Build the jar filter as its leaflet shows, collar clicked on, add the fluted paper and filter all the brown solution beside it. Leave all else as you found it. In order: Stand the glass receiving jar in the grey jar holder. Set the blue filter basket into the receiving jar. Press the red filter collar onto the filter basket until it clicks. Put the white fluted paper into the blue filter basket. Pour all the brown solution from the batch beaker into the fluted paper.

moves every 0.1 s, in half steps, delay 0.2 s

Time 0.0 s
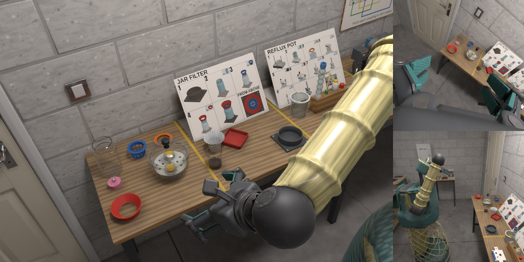C539 R489633362453563562570483570112e603569403

hold
R500496500
R500488500e500488500
R500478500e500476500
R500468500e500464500
R500460500e500460500
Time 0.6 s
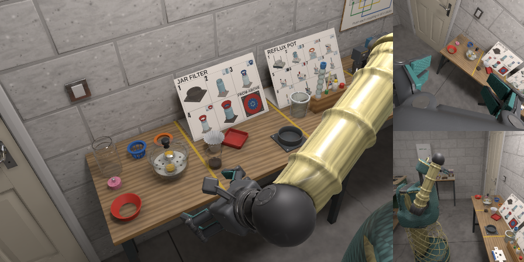C539 R489631362453563562570483570112e603568403

R500448500e502456500
R500446500e502456500
R500450500e502456500
R500456500e500458500
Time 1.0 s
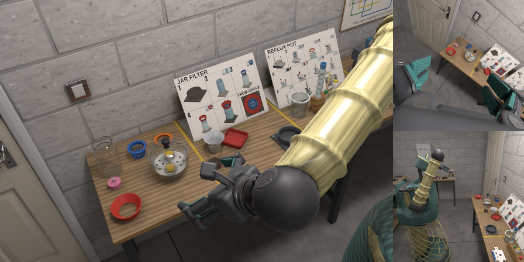C539 R489622362453563562570483570112e604560403

R500460500e500458500
R500460500e500458500
R500458500e500458500
R500460498e500458500
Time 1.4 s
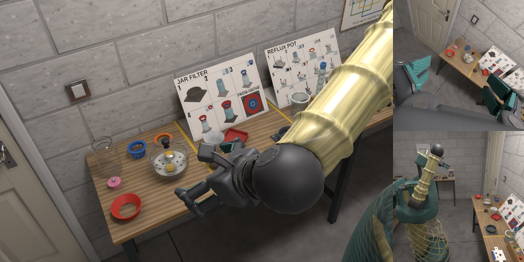C539 R489612362453563562570483570112e604550403

R500460500e500458500
R500458500e500458500
R500458500e500458500
R500458500e500458500
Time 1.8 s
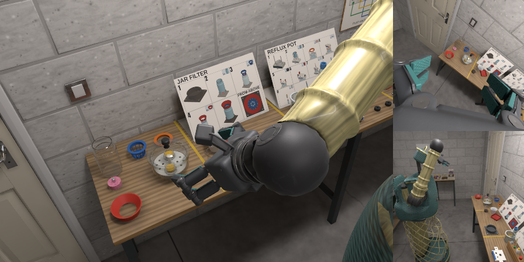C539 R489603362453563562570483570112e604541403

R500458500e500458500
R500458500e500458500
R500460500e500458500
R500460500e500458500
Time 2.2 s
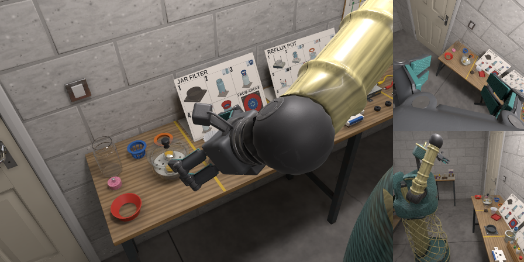C539 R489595362453563562570483570112e604532403

R500460500e500458500
R500466498e498460500
R500476498e496466500
R500488500e498482500
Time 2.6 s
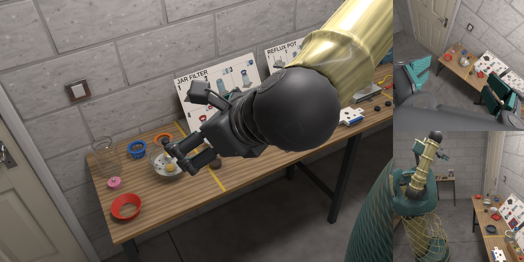C539 R489586362453563562570483570112e604523403

hold
hold
hold
hold
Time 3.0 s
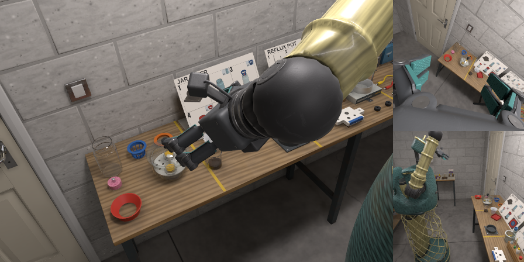C539 R489584362453563562570483570112e603519403

hold
B502500505
B506500516
B511500531
B516501546
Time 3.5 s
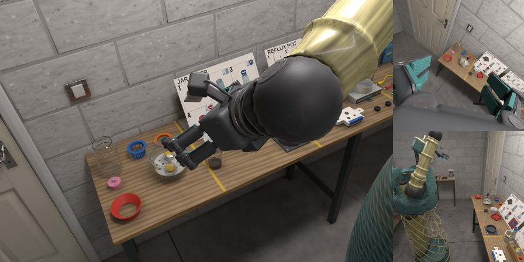C539 R489583362453563562570483570112e603519404

R496502500 B521501559
B524501566
R498500498 B525502570
B525502571
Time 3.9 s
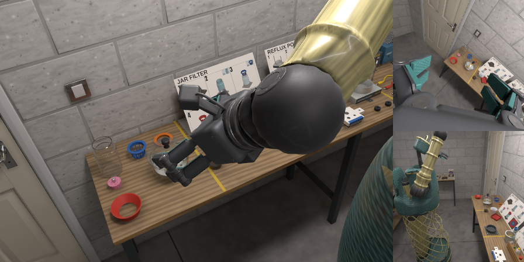C539 R484583354446563557562483577112e591519409

B524502565
B521501557
B517501546
R504498500 B512501533
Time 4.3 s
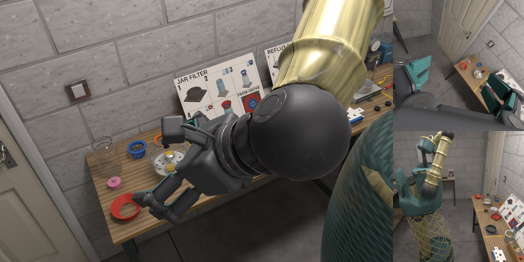C539 R476583337435563543543483589112e570519415

B506500516
R502498502
hold
hold
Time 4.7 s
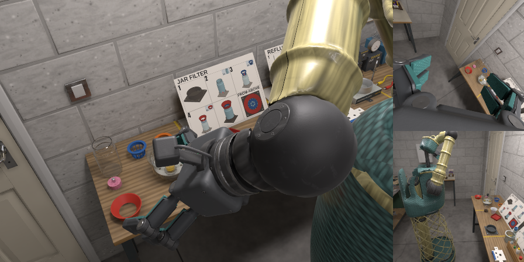C539 R474583330431563536534483593112e560519416

hold
hold
hold
hold
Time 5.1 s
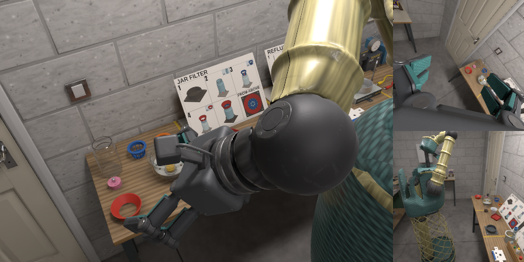C539 R474583331431563536533483593112e560519417

R495514523
R486530546498500498500
R479544571496502497500
R476554586496502497500
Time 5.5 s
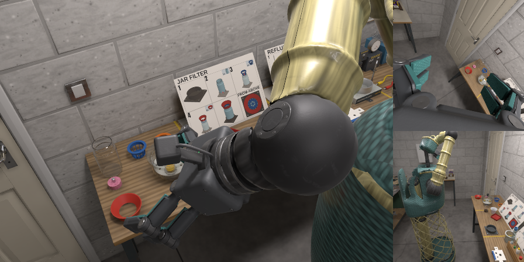C539 R474584332431562537534483593112e560519418

R475556588496500497500
R476556586496502497500
R477558588498502496500
R475558590498502496500
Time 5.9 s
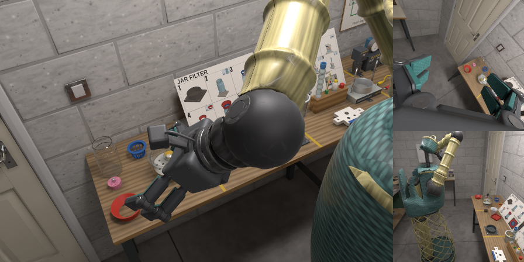C539 R468595349433565535534485593112e558524432

R473556590496502497500e493540575
R475558590496502497500
R475558588496502497500
R475558588498502496500
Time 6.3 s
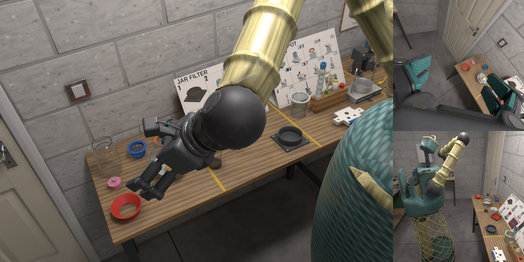C539 R464606366435567534535486593112e557531448

R474556586498502496500
R475556590496502497500
R475558590496500497500
R475556590496500497500
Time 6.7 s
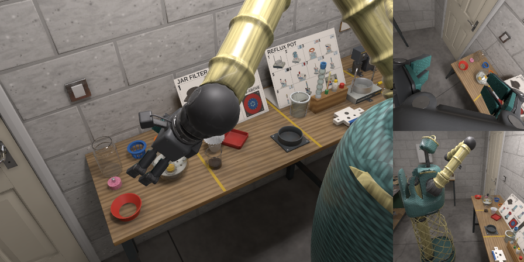C539 R457620387437570533536488593112e557540462

R475556588498502496500
R474556584498502496500
R468558585496502497500
R464558585496502499500e502556550
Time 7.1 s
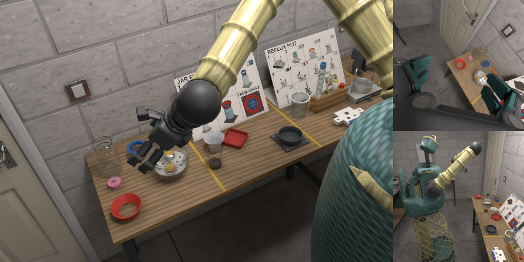C539 R452633407439573531536490593112e559550476

R460558584496502499500e497556545
R455558578498502496500e493554537
R451556575498502496500
R447556573496502499500
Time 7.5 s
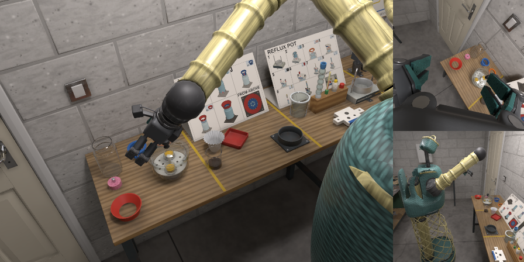C539 R444646425442576529537492593112e559561486

R445556573496502499500
R445556573496502497500
R445556573
R444556569498500498500
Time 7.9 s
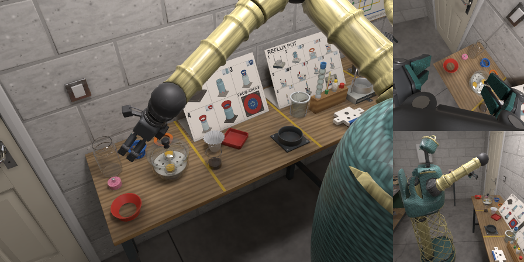C539 R433658442444578528538494592112e557573492

R444556571496502499500
R443556574496502499500
R443556574496502499500
R442554572498502498500
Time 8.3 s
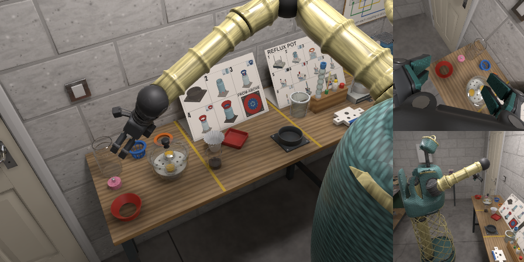C539 R421671458447580526539496592112e552584495

R442554572498500498500
R442554570496500499500
R442556572496502499500
R442556572498502498500
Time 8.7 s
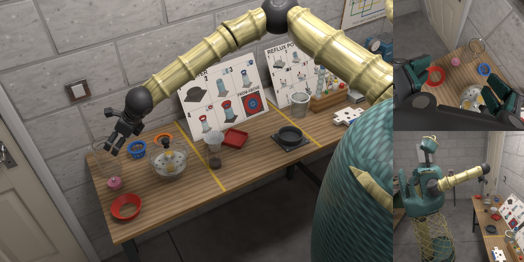C539 R411682472449582525540497592112e546597496

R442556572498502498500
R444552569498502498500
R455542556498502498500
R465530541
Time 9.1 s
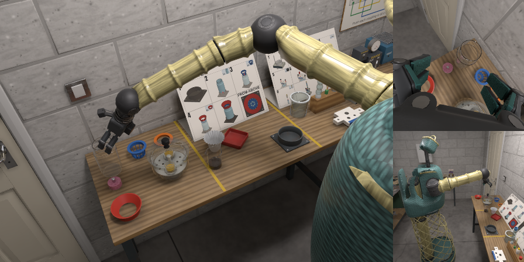C539 R399695488451584523540499592112e538611494

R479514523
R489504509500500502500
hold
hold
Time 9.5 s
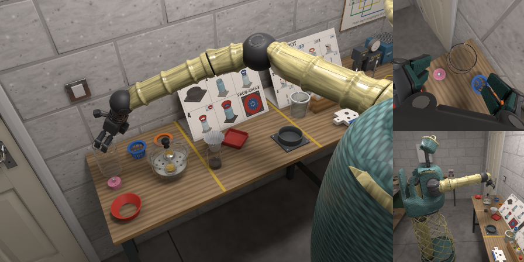C539 R390704500453586521541500591112e532622491

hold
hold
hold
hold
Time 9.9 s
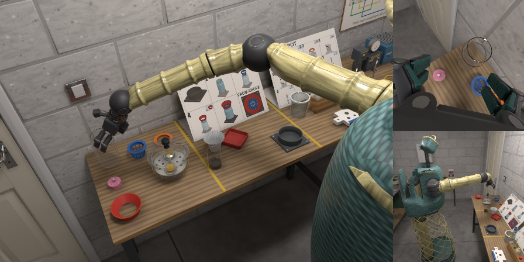C539 R389704500453585521541500591112e532622490

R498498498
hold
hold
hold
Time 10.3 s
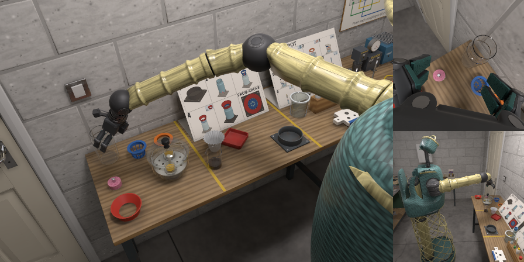C539 R389704500452585521541500591112e532622490

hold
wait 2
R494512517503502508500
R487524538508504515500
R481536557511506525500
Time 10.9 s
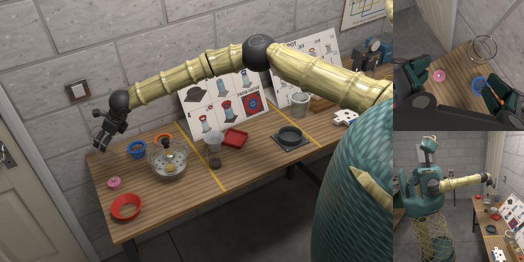C539 R389704500452585521541500591112e532622490

R474540568514508531500
R472544570514508531500
R466546565513506527500
R458548552510504517500
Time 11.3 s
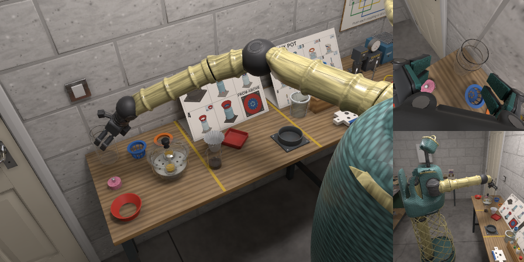C539 R386710509443577528544500590112e532627491

R452550538505502509500
R453542526
R458536521
R466528518
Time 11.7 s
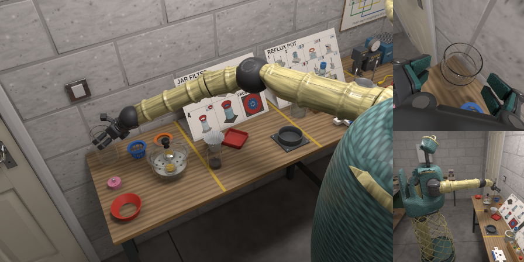C539 R376721523433565536548500588112e526641485

R472524516
R483514510
R494506503
hold
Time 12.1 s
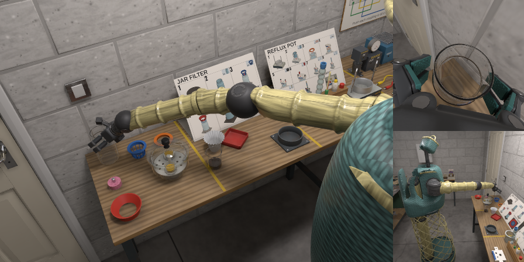C539 R369728527433565536547501588112e518655472

R502498500502500500472
R500498500
hold
hold
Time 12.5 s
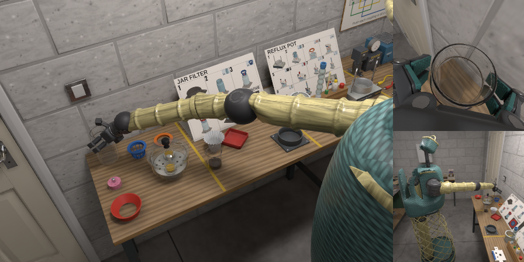C539 R369728527433564536548500588110e516656470

hold
hold
hold
R500474498
R500442498
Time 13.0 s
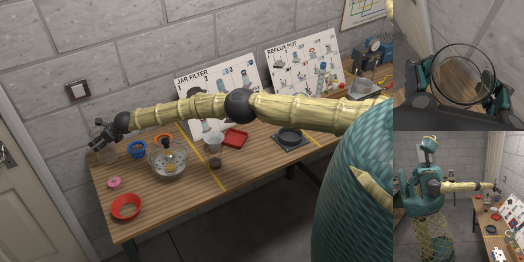C539 R369728527433564537548500588094e516656470

R502408502
R510390499
R524384501500504500500
R536388502498506500500
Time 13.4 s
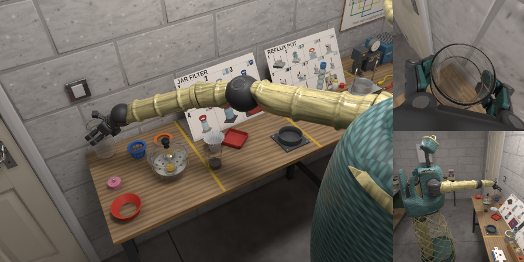C539 R369716527433564537548500588094e519648475

R547394502498508500500
R553398504500508500500
R563406506500510500500
R574416511500510500500
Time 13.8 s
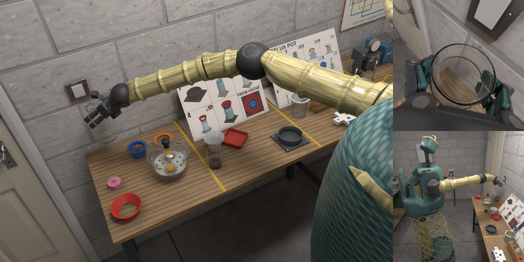C539 R377693527435564540552500585094e528626486

R589434515498510500500
R599454522498510500500e587442554
R606474525500510498500e589456551
R608490527500510498500
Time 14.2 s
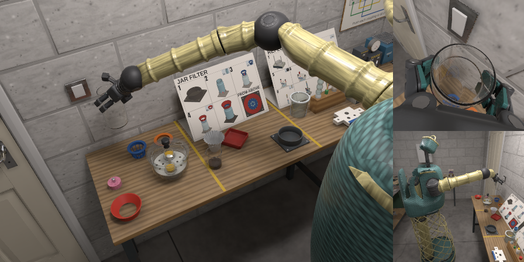C539 R393678530438564545559500581094e542608497

R608496527500510500500
R608496527500510500500
R610496527498510498500
R610496527498510498500
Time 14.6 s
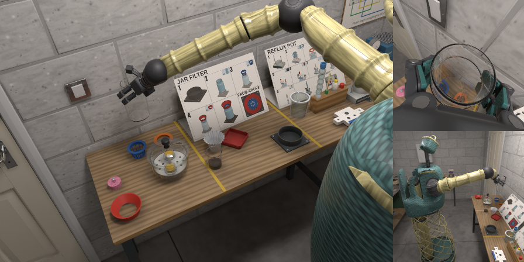C539 R413676535441564549564500577094e562600507

R610498527500510500500
R610498527500510500500
R608496527500510500500
R610498525500510498500
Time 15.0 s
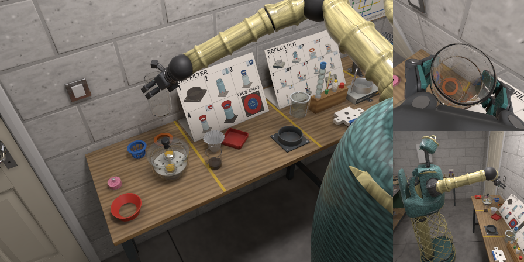C539 R440676541445564554570500572094e581596514

R609498521500510498500
R611496515500510500500
R612496508500510500500
R613496502500510500500
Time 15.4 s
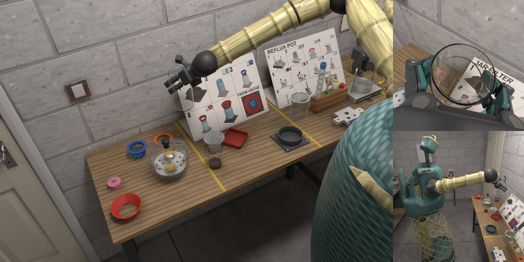C539 R463676546449564557575500567094e601594519

R610498494498510500500
R609498488498510498500
R609498485500510498500
R611496482500510500500
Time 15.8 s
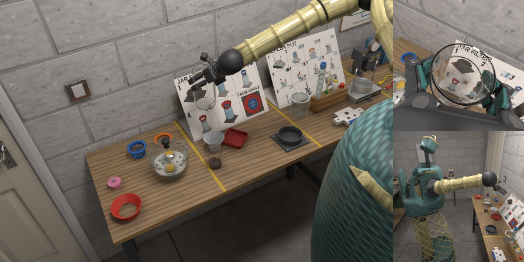C539 R487676546453564560579501561094e623594520

R611496482500510500500e601520489
R611498482500510500500
R609498483500510500500
R610498480500510498500
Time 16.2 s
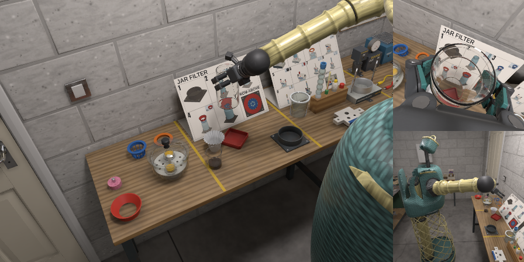C539 R508676543457564563583500556094e645596519

R610498480500512498500
R608498481500510500500
R609504483500510500500
R609516485500512500500
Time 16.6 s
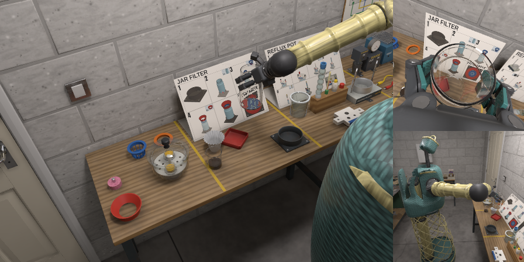C539 R531676539462564566587500550094e667602514

R601534487500512500500
R592552491500512500500
R578572492500512498500
R564586496500510498500
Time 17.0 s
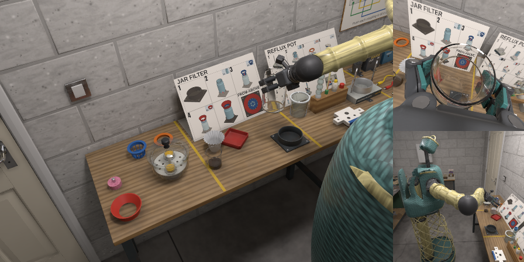C539 R557681536467564569591501542094e690614505

R554594497500510500500
R546592500500510500500
R534576500500508498500
R522558497498506498500
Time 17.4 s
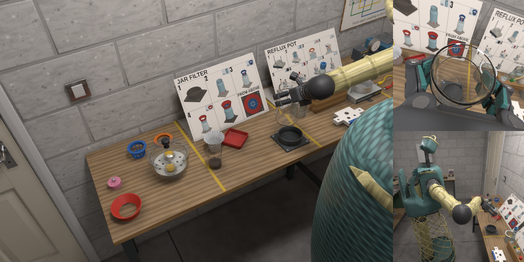C539 R570700536473564572594501535094e700625499

R510532497
R501514496
R500502496
hold
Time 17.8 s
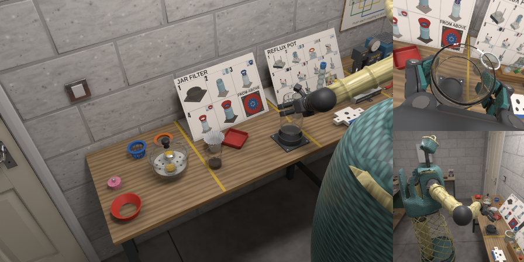C539 R575712536476564573595500532094e699627500

hold
hold
R501514506
R503532510
R503544508
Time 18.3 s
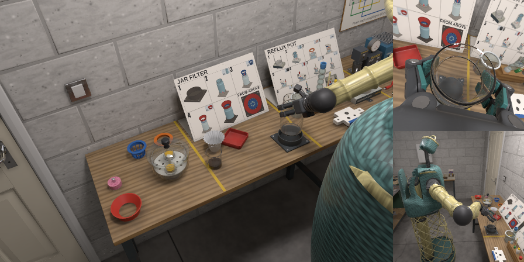C539 R575712536476565572595500532094e699627500

R500544502
R500538498
R500528496
R500520496
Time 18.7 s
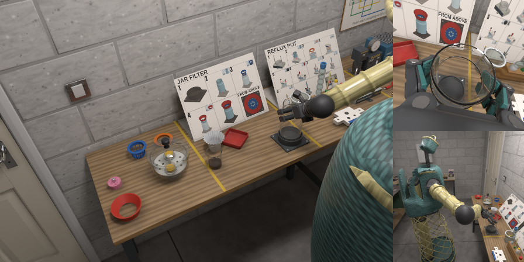C539 R575721538476564573595500532094e695627503

R500514496
R500506498
R500504498
hold
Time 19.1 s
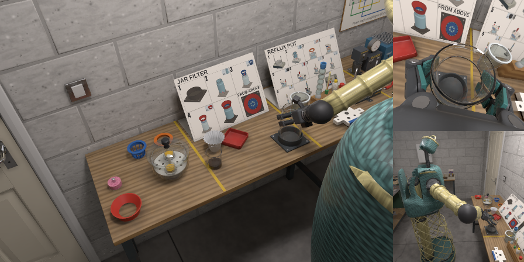C539 R575726537476564573595500532094e692627505

hold
R500506500500500500518
hold
hold
hold
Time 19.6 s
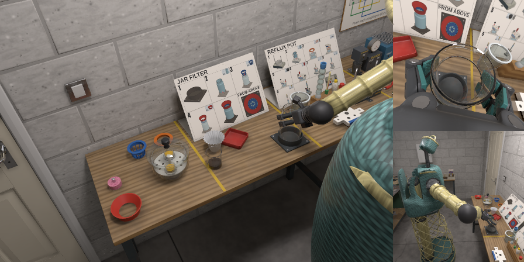C539 R575726537475564573595500532094e692627505

hold
hold
hold
hold
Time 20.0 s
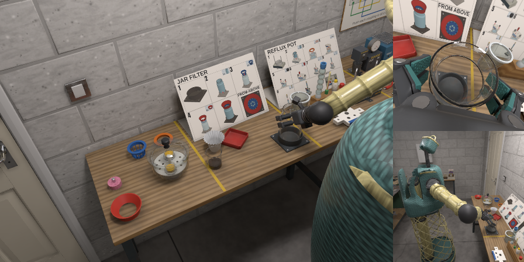C539 R575727538475564573595500532112e691627505

R505480479
R515460456
R522442435
R523434429500500498500
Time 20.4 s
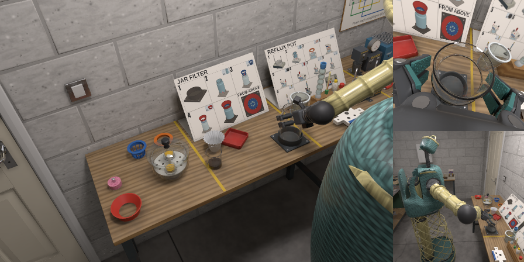C539 R575726536476564573595500532112e693628504

R517432443495498493500
R506436469490496487495
R496440500485494478500
R489446522482492472495
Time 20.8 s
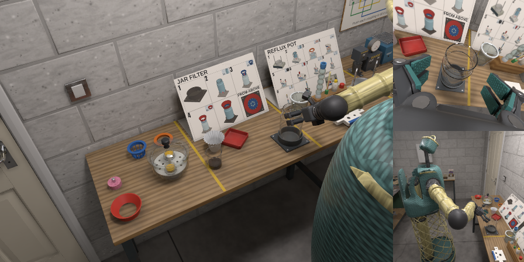C539 R580712523476566571595499533112e705631495

R482448532480492468500
R480448535478492468500e450448534
R480450537478494468500e444444535
R478454537478494468500e432438539
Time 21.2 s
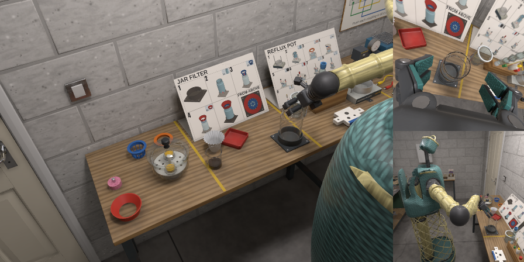C539 R578701525486578561591486539106e703625497

R469456542478496468500
R458458548478498468500
R440464552476498469500
R424468552478500472500
